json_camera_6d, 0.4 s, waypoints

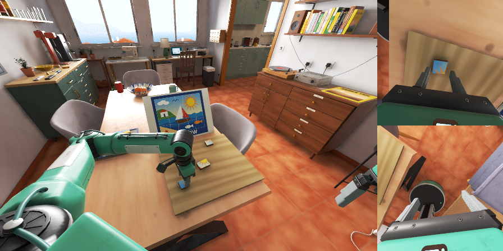R 414 190 295, 0 82 58, 91 24 -34, 110. L -20 229 584, 0 81 58, -45 -52 73, 50. Base. Camera 579, 0 -82 -58
{"right": {"position": [0.414, 0.190, 0.295], "rotation": [0.415, -0.526, 0.743, 0.910, 0.239, -0.339], "gripper": 0.110}, "left": {"position": [-0.020, 0.229, 0.584], "rotation": [-0.891, 0.266, -0.367, -0.453, -0.516, 0.727], "gripper": 0.050}, "base": [0.000, 0.000, 0.000]}

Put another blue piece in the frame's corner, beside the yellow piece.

{"right": {"position": [0.415, 0.190, 0.295], "rotation": [0.415, -0.527, 0.742, 0.910, 0.238, -0.340], "gripper": 0.110}, "left": {"position": [-0.019, 0.251, 0.598], "rotation": [-0.893, 0.260, -0.367, -0.449, -0.511, 0.733], "gripper": 0.050}, "base": [0.000, 0.000, 0.000]}
